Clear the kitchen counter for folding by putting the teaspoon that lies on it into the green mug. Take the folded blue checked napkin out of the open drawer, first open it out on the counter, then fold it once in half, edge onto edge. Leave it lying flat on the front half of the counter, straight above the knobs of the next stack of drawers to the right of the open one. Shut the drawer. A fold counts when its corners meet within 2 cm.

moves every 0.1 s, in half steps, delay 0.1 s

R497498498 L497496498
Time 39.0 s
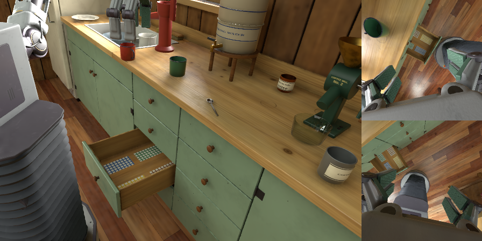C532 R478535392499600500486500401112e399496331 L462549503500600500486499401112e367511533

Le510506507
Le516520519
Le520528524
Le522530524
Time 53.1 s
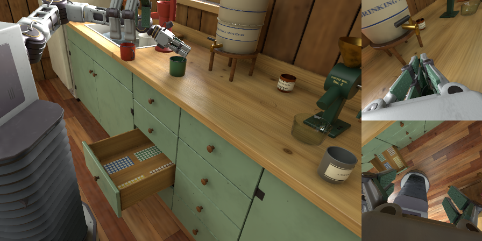C532 R478535392499600500486500401112e399496331 L515591542588546488487500401007e364557555

hold
hold
hold
L500496497500500500513
hold
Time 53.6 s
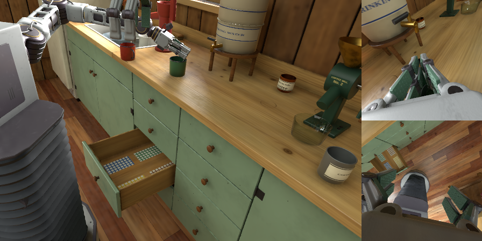C532 R478535392499600500486500401112e399496331 L515591542588546488487500401007e364557555

hold
hold
hold
hold
hold
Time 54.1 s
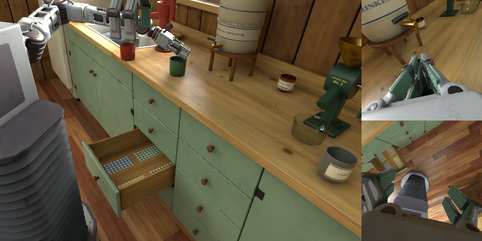C532 R478535392499600500486500401112e399496331 L515591542588546488487500401018e364557555

hold
hold
hold
L477468501
L456442503
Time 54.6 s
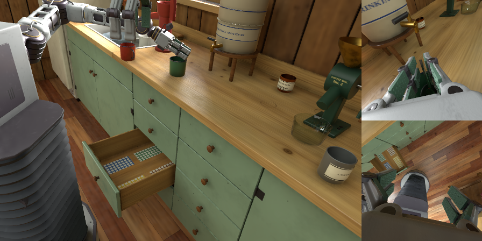C532 R478535392499600500486500401112e399496331 L515591542588547488487499401020e362556555

L441430499499498504500
L437442491497494510500
L439468482495486521500
L442492475493482530500
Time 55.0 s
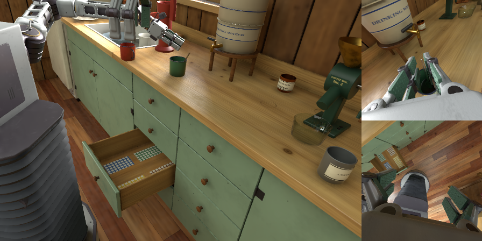C532 R478535392499600500486500401112e399496331 L503579542586551491491498400020e352551552

L444508469491480533500e490478493
L444512469491478533500
L444512469491478533500
L444512469491480533500
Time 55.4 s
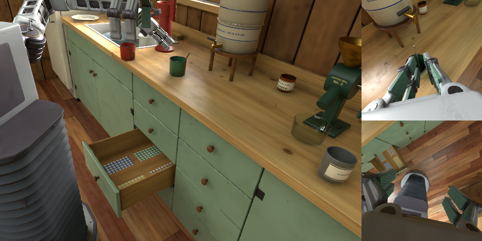C532 R478535392499600500486500401112e399496331 L491581536572569499507491401020e349546550

L444512469491480533500
L444512469492478534500
L444512469492478534500
L444514469491480533500
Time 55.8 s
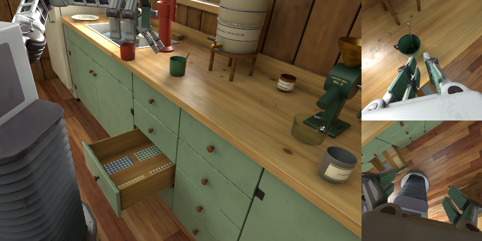C532 R478535392499600500486500401112e399496331 L480584529554584504525489404020e351542549

L442520468490480535500
L439526468490478535500
L439536468492478534500
L438546470492480534500
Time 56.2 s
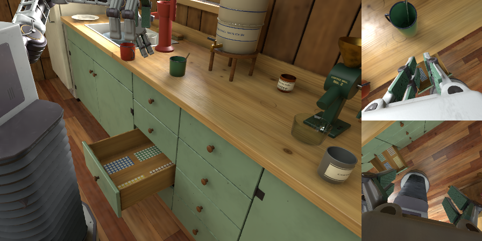C532 R478535392499600500486500401112e399496331 L468589523532595505541491409020e353539549

L438566472492480531500
L439582478493482527500
L449596485493488520500
L459600492496492512500
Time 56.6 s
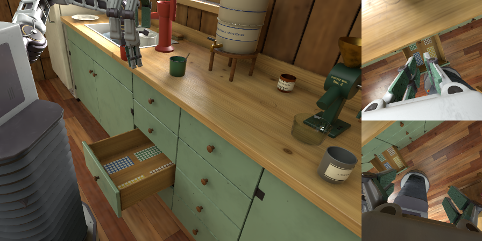C532 R478535392499600500486500401112e399496331 L454608518510600502555497417020e354537548

L468604496499496509500
L470604498498496506500
L471604499499496504500
L470602500499498504500
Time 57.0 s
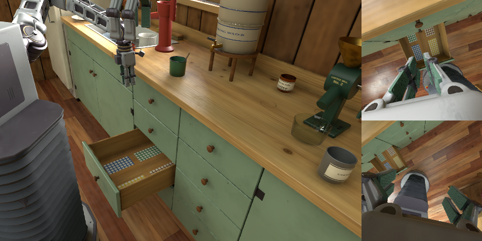C532 R478535392499600500486500401112e399496331 L449628518505600501558498419020e357537548

L470602500499498504500
L470604503
L471604506499498502500
L469602509499498502500
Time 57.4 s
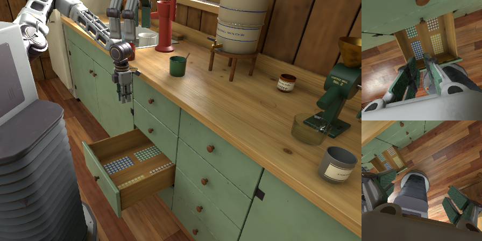C532 R478535392499600500486500401112e399496331 L443651519501600501559500419020e364540551

L467600511
L468602514
L469602515502500501500
L470600518
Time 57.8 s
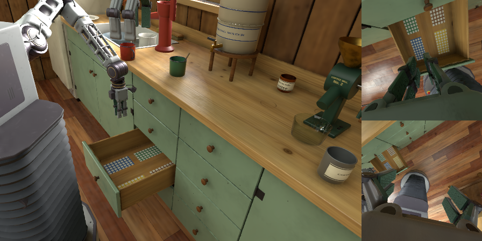C532 R478535392500600500486500401112e399496331 L437674521500600500560500420020e372547553

L469600519
L469600519
L469600519
L469602519
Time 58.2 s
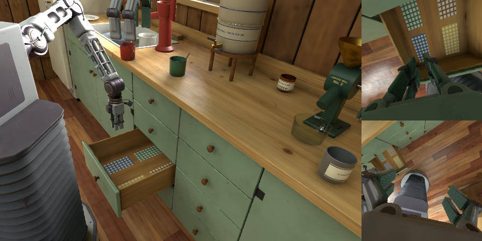C532 R478535392500600500486500401112e399496331 L430696525500600500560500420020e379559555

L470600518
L474598516
L479596512
L487594508
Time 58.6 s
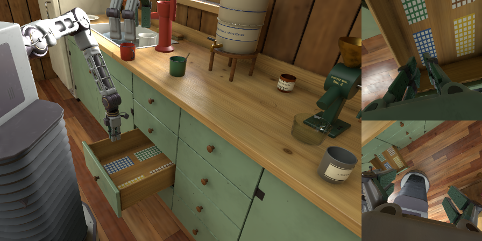C532 R478535392500600500486500401112e399496331 L424721529500600500560500420020e385574555

L492592504
L497582500
L498550499
hold
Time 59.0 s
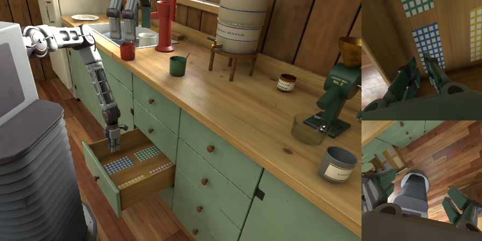C532 R478535392499600500486500401112e399496331 L423738530499600500560500420020e389589552

hold
hold
L498496499
hold
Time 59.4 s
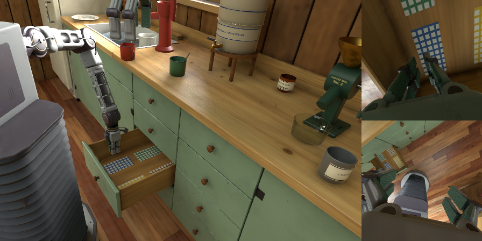C532 R478535392499600500486500401112e399496331 L423738530500600501560501420020e389588552

L500498500
hold
L500496500
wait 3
L500526497
L500556493498498499500e520552483
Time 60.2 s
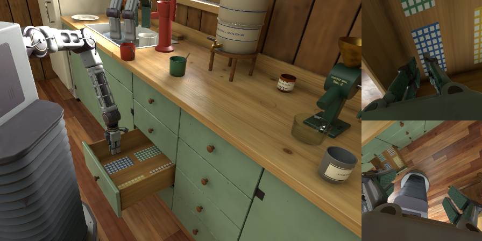C532 R478535392499600500486500401112e399496331 L424740530500600501560500420020e389590552

L499568492
L504560495
L498550496
L498538496
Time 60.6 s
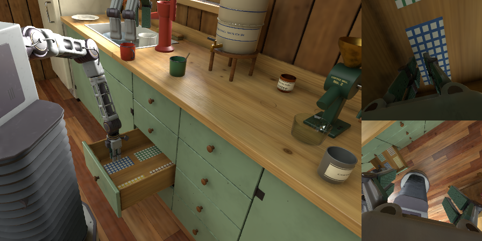C532 R478535392499600500486500401112e399496331 L424754529500600499561499420020e393602547

L498520499
hold
hold
hold
L498498499
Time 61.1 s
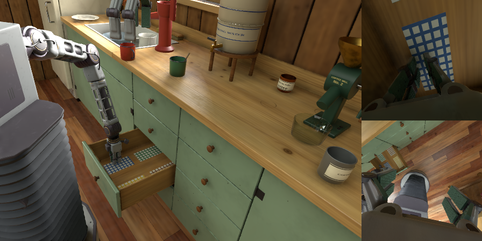C532 R478535392499600500486500401112e399496331 L424757529500600500560500420020e393605546

L498500499
L498500499
L498500499
L498502499
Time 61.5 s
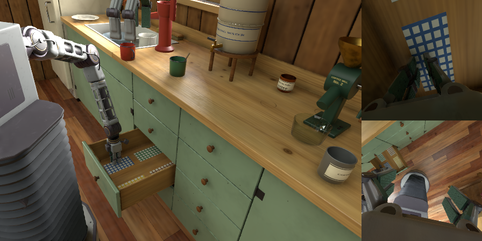C532 R478535392499600500486500401112e399496331 L424758529500600500560500420020e393605546

L498502499
L498502499
hold
L498496499
hold
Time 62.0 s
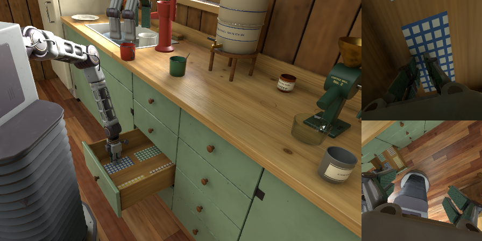C532 R478535392499600500486500401112e399496331 L424759529500600500560500420020e393606546

hold
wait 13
L500498500500500500490
L500498500500500500490
L498496499500500500491
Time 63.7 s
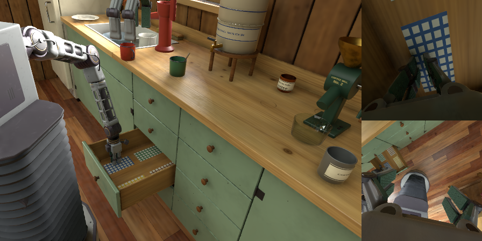C532 R478535392499600500486500401112e399496331 L424759529500600500561500420010e393606545

L498496499500500500495
L498496499501500498495
hold
L498496499500500500500
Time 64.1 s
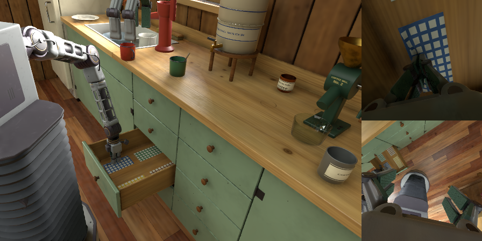C532 R478535392499600500486500401112e399496331 L424759529501600500561500420002e393606546

hold
hold
hold
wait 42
L502476494
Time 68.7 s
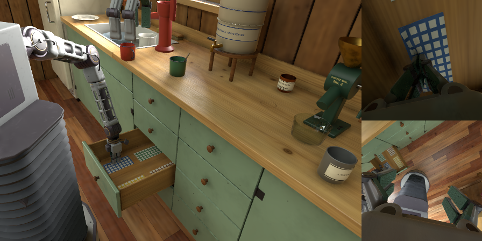C532 R478535392499600500486500401112e399496331 L424759529500600500561500420002e393606546

L504454491
L507442490
L507446490
L503466492
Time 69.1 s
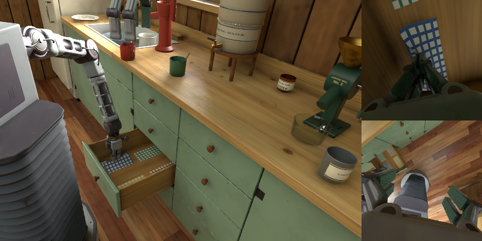C532 R478535392499600500486500401112e399496331 L425748527500600500561500420002e392598549

hold
hold
hold
L500496500
hold
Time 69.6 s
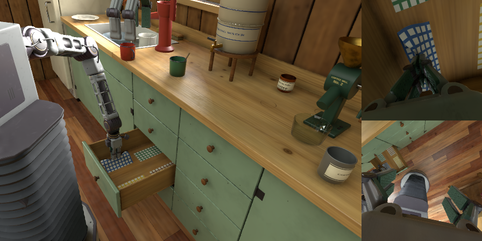C532 R478535392499600500486500401112e399496331 L425748527500600500561500420002e392597549

hold
hold
L501454496
L503410492
L505390494
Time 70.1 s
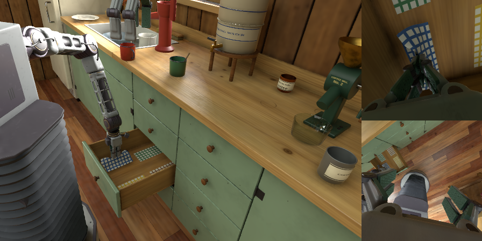C532 R478535392499600500486500401112e399496331 L426739526501600500561500420002e390590552

L503392492
L504392491
L505392489500502500500
L508392486500506500500
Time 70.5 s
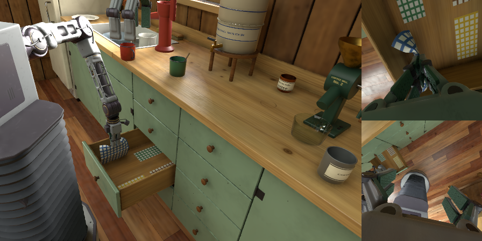C532 R478535392499600500486500401112e399496331 L427716525501600500560500420002e384572555

L514392481499510502500
L520394473499516502500
L526396467500522500500e472452497
L531400461500528500500
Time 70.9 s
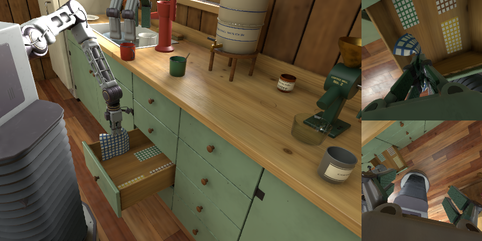C532 R478535392499600500486500401112e399496331 L431695520501600500551500414002e378558555

L537402455499532502500
L540404452499536502500
L543404452500538500500
L541404451500538500500
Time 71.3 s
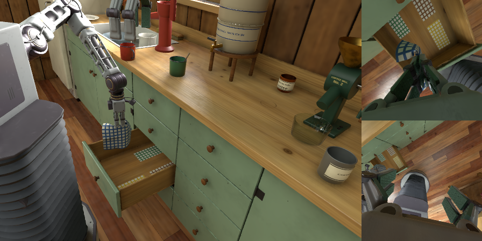C532 R478535392499600500486500401112e399496331 L440675511501600500528500404002e375552554

L544404450500536500500
L545406449500536500500
L548408448500538503500
L551410450500538503500
